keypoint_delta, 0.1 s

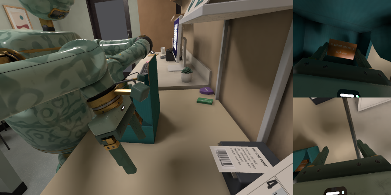R -47 243 249, 33 94 -6, -18 0 -98, 90. L -67 299 480, 34 94 -5, -17 1 -99, 82. Base. Camera 364, -4 42 91, 100 9 0

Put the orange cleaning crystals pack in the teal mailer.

R500500500 L517530498501499508498499489 B500500500
